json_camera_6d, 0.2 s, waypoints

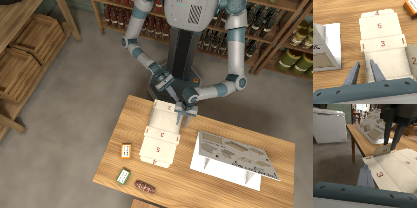R 139 -33 1419, 58 78 24, -71 63 -31, 0. L 160 124 1310, -9 67 74, -96 -25 10, 41. Base. Camera 1305, 2 -42 -91
{"right": {"position": [0.139, -0.033, 1.419], "rotation": [0.390, -0.009, -0.921, -0.712, 0.630, -0.309], "gripper": 0.000}, "left": {"position": [0.160, 0.124, 1.310], "rotation": [-0.249, 0.700, -0.669, -0.964, -0.245, 0.102], "gripper": 0.041}, "base": [0.000, 0.000, 0.000]}

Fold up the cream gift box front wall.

{"right": {"position": [0.139, -0.025, 1.429], "rotation": [0.390, -0.010, -0.921, -0.712, 0.631, -0.308], "gripper": 0.000}, "left": {"position": [0.160, 0.133, 1.328], "rotation": [-0.248, 0.698, -0.672, -0.964, -0.247, 0.099], "gripper": 0.041}, "base": [0.000, 0.000, 0.000]}
